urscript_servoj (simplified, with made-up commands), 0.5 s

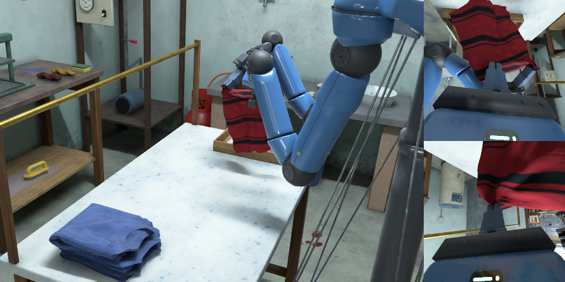R joints 13 16 130 48 -111 -41, 520 -161 296, 47 60 -65, -84 54 -11, 2. L joints -29 13 137 34 -107 -41, 393 -96 297, 20 -73 -66, 97 5 24, 2. Torso joints 670. Base. Camera -20 1340 759, 34 -86 -39, -92 -39 5
right: servoj([0.2299, 0.2873, 2.2700, 0.8349, -1.9439, -0.7113])
right: rq_move(250)
left: servoj([-0.5083, 0.2199, 2.3922, 0.5992, -1.8756, -0.7170])
left: rq_move(250)
set_torso([0.670])
set_base([0.000, 0.000, 0.0000])

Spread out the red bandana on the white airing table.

right: servoj([0.2287, 0.2869, 2.2694, 0.8325, -1.9433, -0.7115])
right: rq_move(251)
left: servoj([-0.5040, 0.2180, 2.3925, 0.6061, -1.8709, -0.7168])
left: rq_move(255)
set_base([0.000, 0.000, 0.0003])
